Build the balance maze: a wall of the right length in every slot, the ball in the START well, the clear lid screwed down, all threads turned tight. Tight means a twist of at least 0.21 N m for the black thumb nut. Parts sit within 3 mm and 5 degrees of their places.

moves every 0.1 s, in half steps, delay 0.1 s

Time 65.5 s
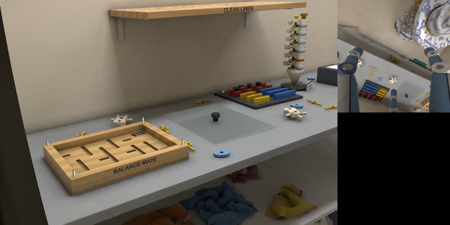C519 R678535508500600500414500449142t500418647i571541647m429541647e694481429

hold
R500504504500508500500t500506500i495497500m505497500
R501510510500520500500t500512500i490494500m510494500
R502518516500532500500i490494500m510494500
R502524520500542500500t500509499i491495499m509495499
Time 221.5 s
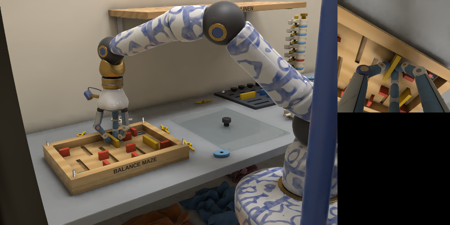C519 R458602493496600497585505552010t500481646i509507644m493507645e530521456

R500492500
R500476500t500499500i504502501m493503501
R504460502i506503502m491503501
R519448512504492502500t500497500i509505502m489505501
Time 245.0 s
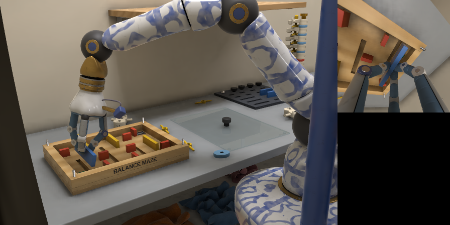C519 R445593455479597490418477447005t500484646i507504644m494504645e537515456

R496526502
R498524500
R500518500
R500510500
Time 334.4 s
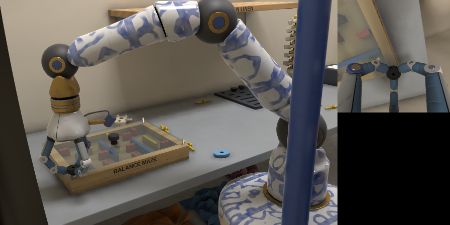C519 R444598433500600500440499420024t500480632i517509631m482511632e523518439

R500498500500616498500e501502474
R500498500500616500500
R500498502500618500500
R500498502500618498500
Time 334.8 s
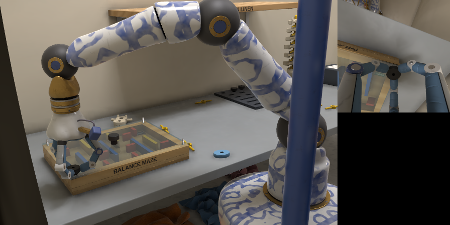C519 R444599433500600500401500486024t500480632i517509631m482511632e524518434

R500498502500618498500t500504498m504496497
R502498502500618500500i494499497e503506473
R502498502500618500500
R502498502500618498500
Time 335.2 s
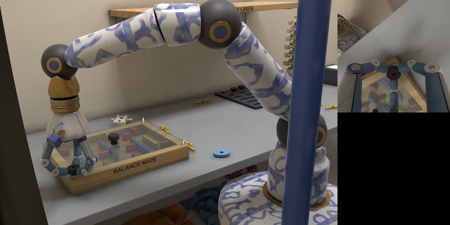C519 R444599433500600500436500577024t500480632i517509631m483511631e524520429

R502498502500616498500m504495497
R502498502500616500500
R502498502500618500500m503495497e501510472
R502498502500618498500t500503498
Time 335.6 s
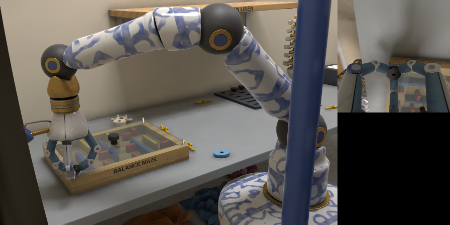C519 R444599433500600499508501600024t500480632i517509631m482510631e524522424

R502498500500618498500
R502498500500618500500
R502498500500618500500i496499498m504497498
R502498500500564498500t500502499i498500499m502498499
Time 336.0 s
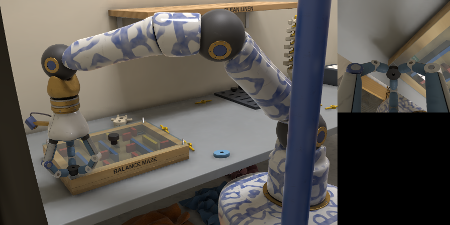C519 R444599433500600499583501555024t500479632i517509631m482510632e523524419

R502498498502468500500t500500501i500499500m501500500e500498500
R502498500502404502500t500499500i501501500m499500500
R502498500500384500500t500498500i501501500m499501500
R502500500500380500500t500498499i502501499m498501499
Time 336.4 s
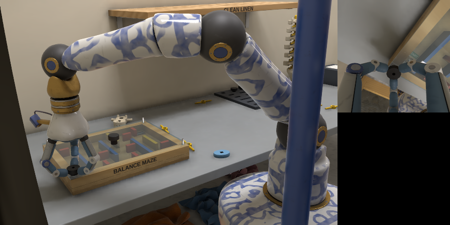C519 R444598433500600500555500583027t500478633i519510631m481510632e524523422

R500500500500382502500t500497499m498502499
R500498500500382502500m499501500e500492520
R500498500500382500500t500499500i501500500
R500500500500382500500i501501501m499500501
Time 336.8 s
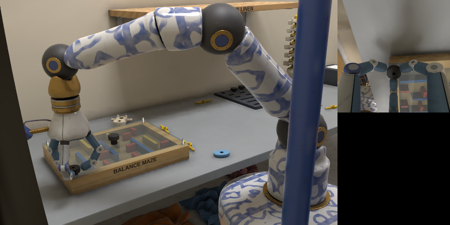C519 R444598433500600500479500598031t500475632i520511631m479512631e524520427

R500500502500384500500
R500498500500384500500
R500498500500382500500i501501501m499501500
R500500502500382500500t500499500e500494518
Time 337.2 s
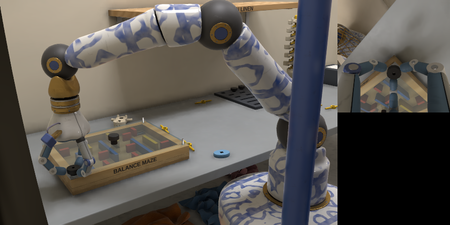C519 R444598433500600500411500545032t500475632i521511631m479512632e524519433

R500500500500384500500
R502500500500384500500
R502498500498382500500
R500498500498382500500
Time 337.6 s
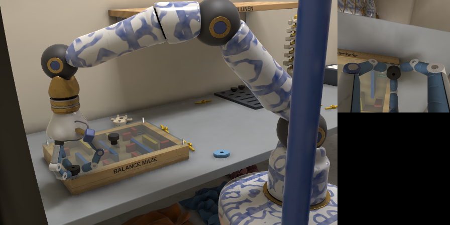C519 R444598433500600500415500448034t500475632i521512632m478513632e523518437

R500500500500382502500e500500516
R500500500500384502500
R500498500500384500500
R500498502500382500500
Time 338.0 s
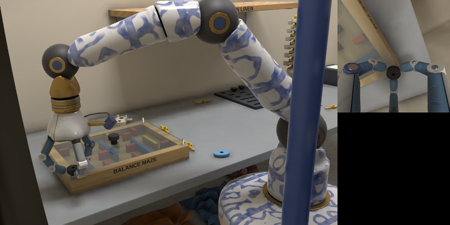C519 R444598433500600500476500403034t500474632i521512632m478513632e523518442

R500500500500382502500
R500500500500384502500t500505500i496498500m504498500
R500500500500384500500e498500516
R500500500500410500500
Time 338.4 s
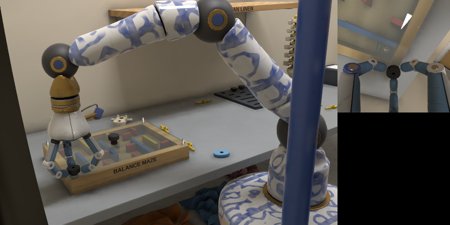C519 R444598433500600500570500428029t500478632i519511632m480511632e522518446

R502500500500456500500t500501499i498499499m502499499
Rt500505497i492495495m509495495
Rt500510493i486492489m515492489
R500498500t500511493i486492490m515492489
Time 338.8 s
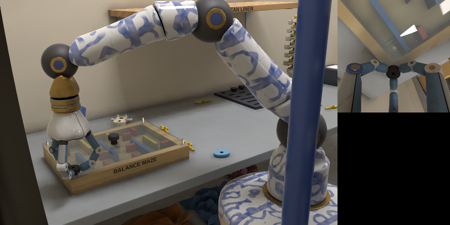C519 R444599433500600500582500443024t500479631i516509631m482510631e522518447

R500498500500528502500t500509495i489493492m512493492
R498498500500576502500t500505498i494496496m507496496
R498498500500606500500t500504498i494497497m506496496
R498498502498616500500
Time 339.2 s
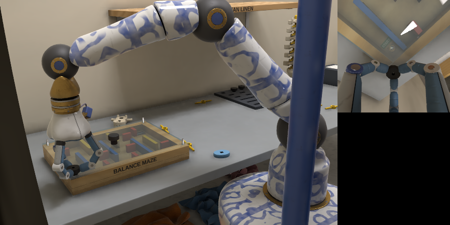C519 R444599433500600500556500417024t500480631i517509631m483511631e522518445

R500498502498618500500t500505497i493497496m506495496
R500498502500618498500e503500473
R500498500500618498500
R500498500500618500500t500504498i494497496m505495496
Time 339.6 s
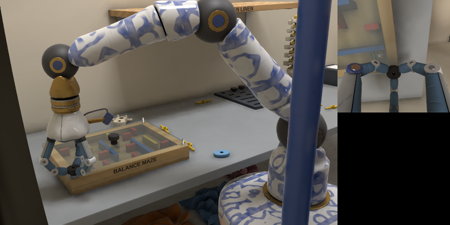C519 R444599433500600500470500405024t500480631i517510631m483511631e523518440

R500498502500618500500
R500498500500618498500t500503498i494497497
R502498500498616500500m504496497
R502498500498616500500e505504473
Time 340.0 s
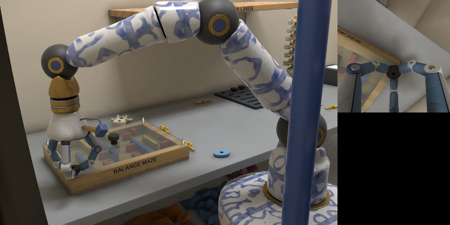C519 R444599433500600500403499475024t500479631i517510631m483510631e523518436

R502500500500618498500t500504498m505496497
R500500500500618498500i494497496m505495496
R500500500500618500500
R502500500500618500500
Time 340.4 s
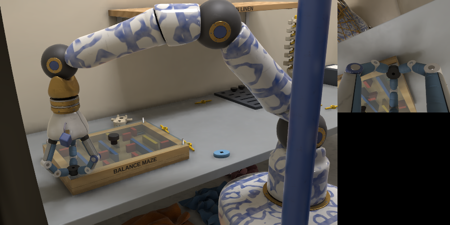C519 R444599433500600499414500551024t500479631i517510631m482510631e524519430

R502498500500618500500
R500498500500616500500m506496496
R500500500500616500500t500505497i494496496e499510470
R500500500500618500500
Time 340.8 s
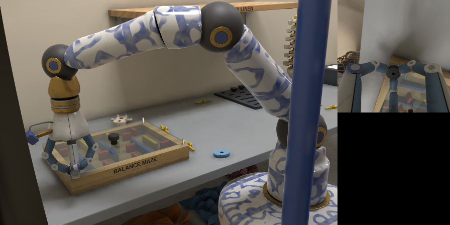C519 R444599433500600500486500599024t500479631i517510631m482510631e524521425

R500500498500618498500
R500500500498618498500m507495496
R500500500500618500500
R500500500500616500500e499516470
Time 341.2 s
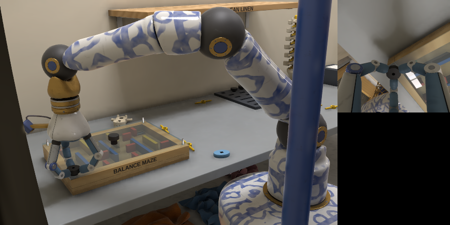C519 R444599433499600500577501564024t500480631i517509631m482510631e524523420

Rt500503499i496498498m503497498
R498498500500468500500t500500501i499500500m500500501
R498498500502404500500t500499500i501500500m499500500
R500500500502384500500t500498500i502500500m499501500
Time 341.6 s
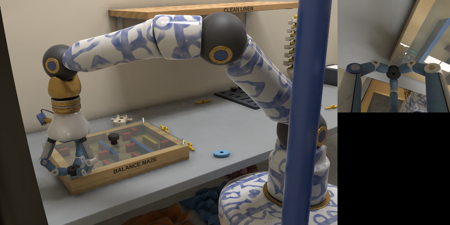C519 R444599433500600500572500569026t500479632i517511631m481511632e523523420

R500500500500382500500t500497499i503500499m499501499
R500500500500382502500
R500498500500382502500i501500500e502490520
R502498500500382500500
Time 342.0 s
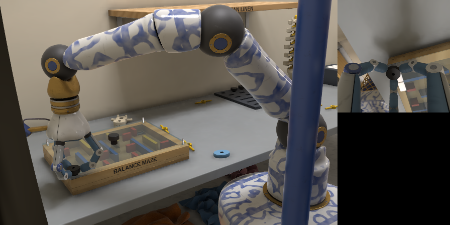C519 R444599433499600500491500600030t500476631i519511630m480511631e524521425

R500500500500382500500i501501501
R500500502500382500500t500499501m499501501
R500498500500382500500i501501501
R500498500500384502500t500499501i501501501
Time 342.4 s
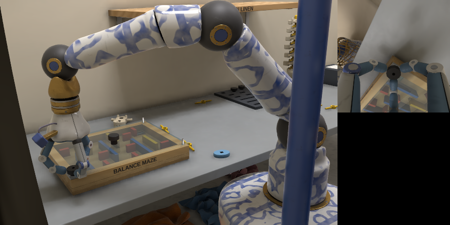C519 R444599433500600500422500563031t500476631i520512631m480512631e524519431

R500500502500384502500i501501501m499501501e500496518
R500500500500382500500t500500501i501501501
R500498500500382500500
R500498500500384502500
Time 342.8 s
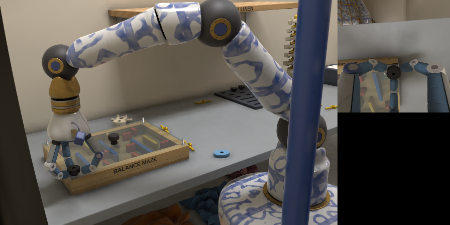C519 R444599433500600500402500479033t500475632i521513632m479513632e523518436

R502500500500384502500
R502500500502382500500
R500500500502382500500e496500515
R500500500500384500500
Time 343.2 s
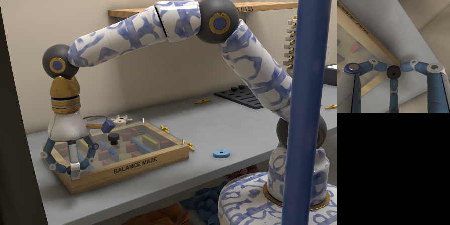C519 R444599433500600500466500406033t500475633i521513633m479513632e523518441

R500500500500384500500
R500498502500382502500
R500500500500382502500t500505500i496497500m504497500
R502500500500384502500t500504498i495497497m505497497
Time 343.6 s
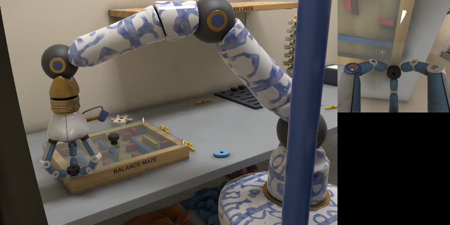C519 R444599433499600500543500410033t500475633i521513633m479513632e522518446

R500500500500410500500t500502500i499499500m501499500e499502510
R500498500500456500500t500501499i498499499m502499499
Rt500506497i491494495m509495495
Rt500511494i485490490m515491490
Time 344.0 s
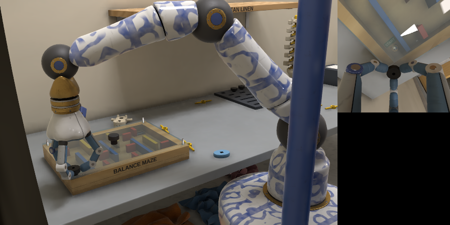C519 R444599433500600500583500444027t500479632i518512632m481511632e522518447

Rt500508496i488492492m511494493
R500498500500528500500t500506497i491493494m509495495
R500498502500576498500i491494494
R498498502500608498500
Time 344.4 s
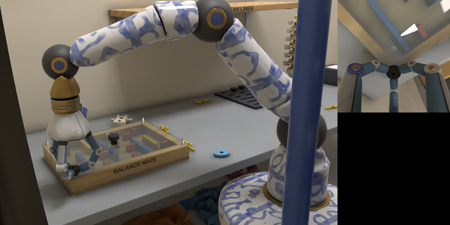C519 R444599433500600500572500431023t500480632i517510631m483510631e522518446

R498500502502616498500t500505497i492495495m507495495
R500500500502618500500t500504498i493496496m506495496
R500500500500618500500t500503498i494496496m505496497
R500500502500618500500t500502499i495497497m504496498e503500473
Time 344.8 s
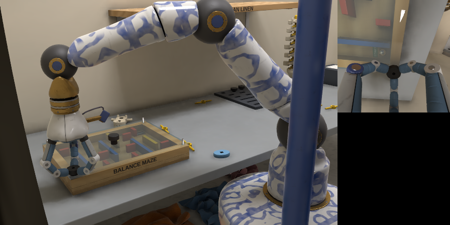C519 R444599433500600500492500400023t500480632i517510632m483510631e523518442

R500500502500618498500m503497498
R500500500500618498500
R500500502500618500500i495497497
R500500500500618500500
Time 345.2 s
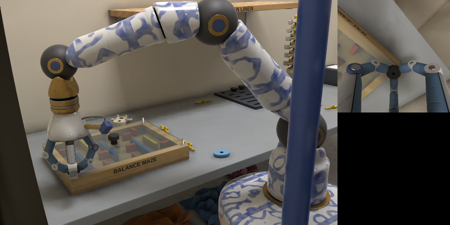C519 R444599433500600500417500444024t500480632i517510632m483510631e523518437

R500500500500618500500
R500500500500616500500e503504473
R502500500500616500500
R502500500500618500500
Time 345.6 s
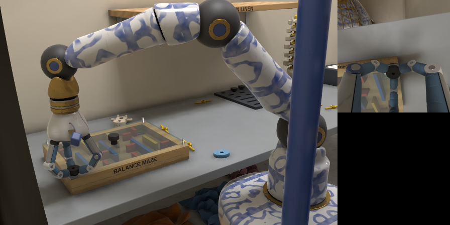C519 R444599433500600500405500530024t500479632i517510632m483510631e523519431

R500500500500618500500t500504498i494497497m504496498
R500500500500618500500e501508474
R500500500500618500500
R500500500500616500500
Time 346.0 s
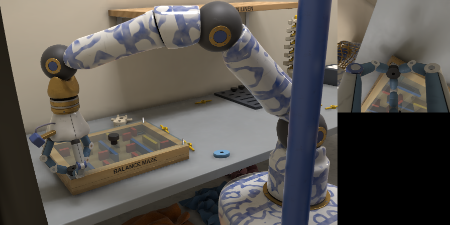C519 R444599433500600500465500594024t500479632i517510632m483510631e523521426

R500500500500616500500i495497497
R500500500500618500500e499514472
R500502498500618500500
R500500498500618500500
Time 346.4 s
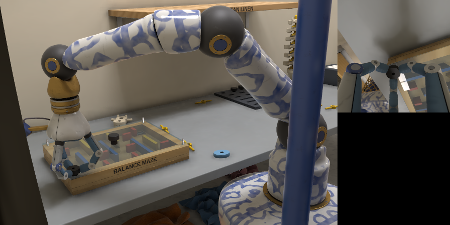C519 R444599433500600500551500586024t500480632i517511632m482510631e523523421

R498500500500618498500
R498502500502564500500t500501499i498498499m502498499
R498502500502468500500t500499500i499500500m500499500
R500500500500402500500i501500500m499500500
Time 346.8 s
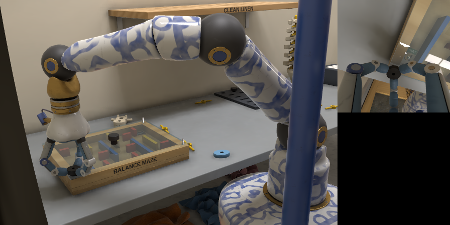C519 R444599433500600500590500544024t500480631i517511632m482510632e523525419

R498500500500382500500t500498500i502500500m499501500e500488520
R500500500500380500500t500498500i503500500m499502500
R500502500500382500500t500497500m498502500
R500498502500384502500t500498500
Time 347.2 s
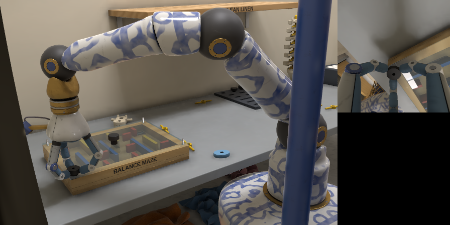C519 R444599433500600500524500597029t500477632i519512632m480511632e523522424

R500498500500382500500i501501500
R502498500500382500500i501501500
R500500500498384500500i502500500e500494520
R500500500500382500500t500499501
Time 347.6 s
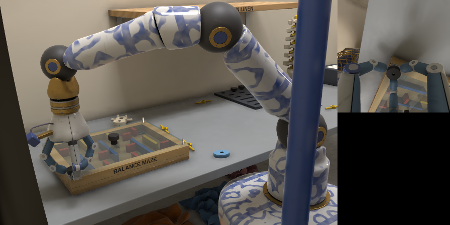C519 R444599433500600500439500579032t500476632i520513632m479512632e523520429

R500500500500382500500
R500498500500384500500m499501501
R500498500500384500500
R500500500500382500500
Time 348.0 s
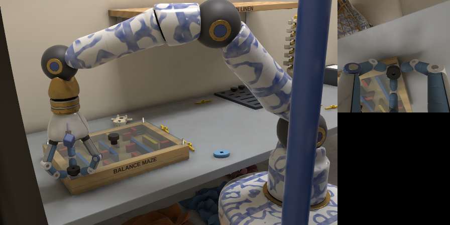C519 R444599433500600500400500502034t500475633i522512632m479512632e523519435

R500500502500382500500i500500501e498498518
R500498502500382500500
R500498498500384500500
R500500500500384500500
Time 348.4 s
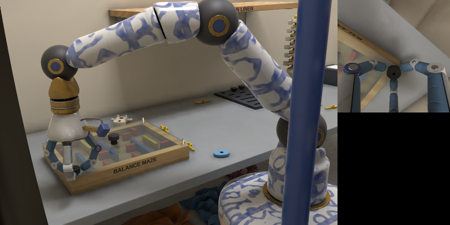C519 R444599433500600500437500422034t500475633i522512633m478513633e523518439

R500500500500382500500
R502500500500382500500e500500516
R502498500500382500500
R500498500500384500500t500505500i496498500m504497500
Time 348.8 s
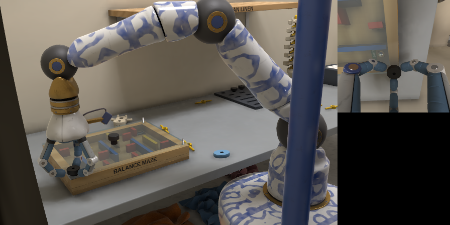C519 R444599433500600500532500405034t500475633i522512633m478513633e522518444

R500500502500384500500t500504498i494497497m506497497
R500500500500410500500t500502500i498499500m502499500
R500500500500458500500t500501499i497498498m503498498
Rt500506497i490494494m509495495
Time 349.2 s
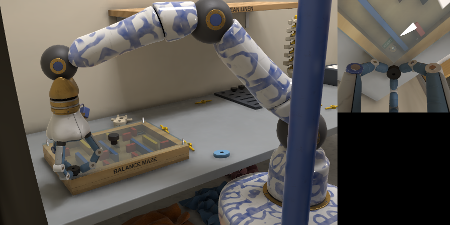C519 R444599433500600501581500442027t500478632i519512633m481511632e522518447

Rt500511493i484490488m516491489
R500498500498500500500t500510494i485491489
Rt500505497i490495494m509495494
Rt500504498i491496495m508496495
